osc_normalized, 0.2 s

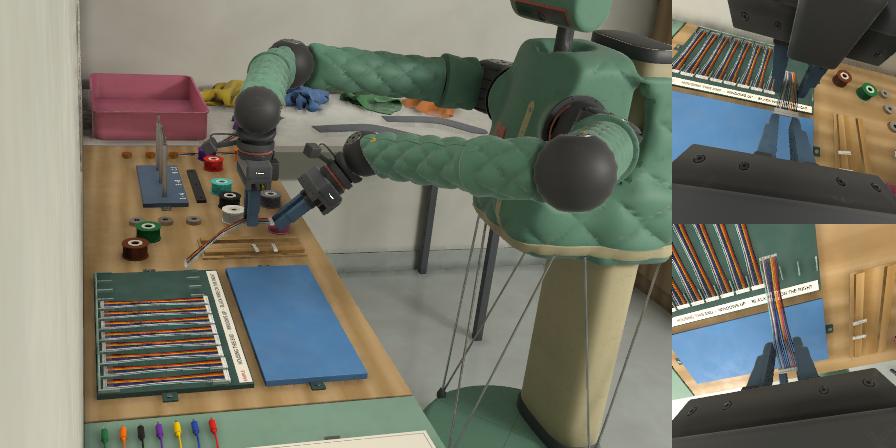R 787 212 945, 1 0 -100, 0 -100 0, 26. L 728 212 936, 76 0 -65, -1 -100 0, 16. Base. Camera 1077 1687 1545, -28 -89 -37, -96 26 9

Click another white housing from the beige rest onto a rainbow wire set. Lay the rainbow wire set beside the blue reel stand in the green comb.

[0.000, 0.000, 0.000, 0.000, 0.000, 0.000, 0.98, -0.055, 0.002, -0.001, 0.000, 0.000, 0.000, 0.71, 0.000, 0.000, 0.000]
